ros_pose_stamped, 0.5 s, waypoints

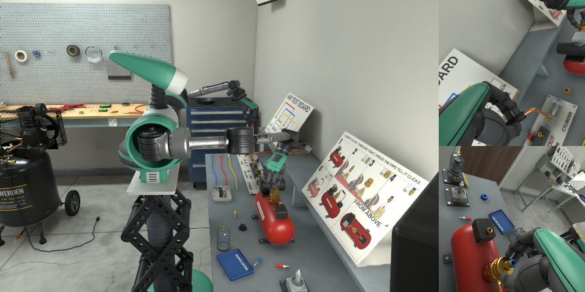R 486 -88 223, 0 1 -100, -73 -69 0, 25, tips 15 27 124, 24 68 125, 6 66 125, -10 41 63, -22 40 56. L 443 352 372, 1 0 -100, -87 50 -1, 8, tips 15 -35 124, 24 -58 125, 6 -58 125, -10 -43 56, -22 -42 51. Base. Camera 184 -1119 818, 6 93 -37, 100 -6 0
right_pose: {position: {x: 0.4863, y: -0.0879, z: 0.2229}, orientation: {x: -0.919, y: 0.395, z: 0.002, w: 0.003}}
right_gripper: {position: 0.0250}
right_thumb: {thumb_x: 0.0153, thumb_y: 0.0271, thumb_z: 0.1244}
right_index: {index_x: 0.0237, index_y: 0.0679, index_z: 0.1251}
right_middle: {middle_x: 0.0057, middle_y: 0.0664, middle_z: 0.1250}
right_ring: {ring_x: -0.0102, ring_y: 0.0408, ring_z: 0.0632}
right_little: {little_x: -0.0216, little_y: 0.0401, little_z: 0.0565}
left_pose: {position: {x: 0.4430, y: 0.3517, z: 0.3719}, orientation: {x: -0.499, y: 0.866, z: -0.002, w: 0.003}}
left_gripper: {position: 0.0081}
left_thumb: {thumb_x: 0.0152, thumb_y: -0.0349, thumb_z: 0.1236}
left_index: {index_x: 0.0238, index_y: -0.0580, index_z: 0.1253}
left_middle: {middle_x: 0.0060, middle_y: -0.0579, middle_z: 0.1251}
left_ring: {ring_x: -0.0101, ring_y: -0.0431, ring_z: 0.0558}
left_little: {little_x: -0.0222, little_y: -0.0422, little_z: 0.0506}
base: {forward: 0.0000, left: 0.0000, turn_left: 0.000}

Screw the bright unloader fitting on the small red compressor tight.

right_pose: {position: {x: 0.4867, y: -0.0899, z: 0.2221}, orientation: {x: -0.978, y: -0.206, z: 0.003, w: 0.003}}
right_gripper: {position: 0.0233}
right_thumb: {thumb_x: 0.0155, thumb_y: 0.0274, thumb_z: 0.1244}
right_index: {index_x: 0.0238, index_y: 0.0669, index_z: 0.1252}
right_middle: {middle_x: 0.0067, middle_y: 0.0662, middle_z: 0.1251}
right_ring: {ring_x: -0.0102, ring_y: 0.0404, ring_z: 0.0651}
right_little: {little_x: -0.0209, little_y: 0.0400, little_z: 0.0590}
left_pose: {position: {x: 0.4428, y: 0.3510, z: 0.3723}, orientation: {x: -0.500, y: 0.866, z: -0.002, w: 0.003}}
left_gripper: {position: 0.0000}
left_thumb: {thumb_x: 0.0157, thumb_y: -0.0468, thumb_z: 0.1196}
left_index: {index_x: 0.0224, index_y: -0.0517, index_z: 0.1226}
left_middle: {middle_x: 0.0063, middle_y: -0.0526, middle_z: 0.1228}
left_ring: {ring_x: -0.0102, ring_y: -0.0432, ring_z: 0.0557}
left_little: {little_x: -0.0218, little_y: -0.0423, little_z: 0.0507}
base: {forward: -0.0001, left: 0.0000, turn_left: 0.000}
